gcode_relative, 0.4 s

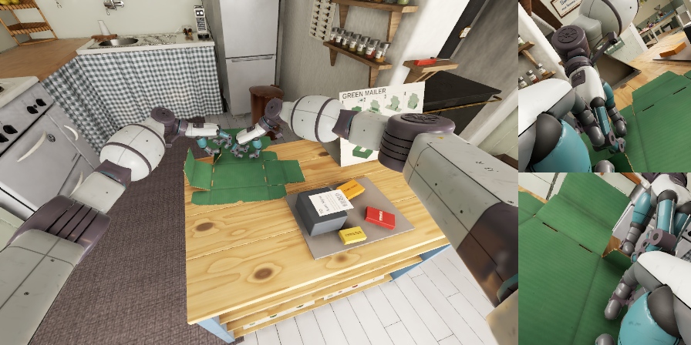R 882 -108 3, 2 10 -100, 20 97 10, 10, tips 24 37 133, 26 80 135, 9 54 93. L 893 -11 54, 0 -45 -90, 0 90 -45, 10, tips 25 -38 133, 26 -82 135, 9 -55 93. Base. Head -13 45. Camera 219 -18 572, 69 -16 -71, -22 -97 0

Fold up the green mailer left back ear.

T1 G91 G1 X0.0 Y0.0 Z0.0 A0.0 B0.0 C0.0 S16.1
T1 M100 (thumb) 0.4 -1.0 0.0
T2 G91 G1 X-2.4 Y-14.7 Z-7.7 A-7.0 B0.0 C-0.1 S13.4
T2 M100 (thumb) -1.0 2.1 0.0
M100 (base) 0.0 0.1 0.0
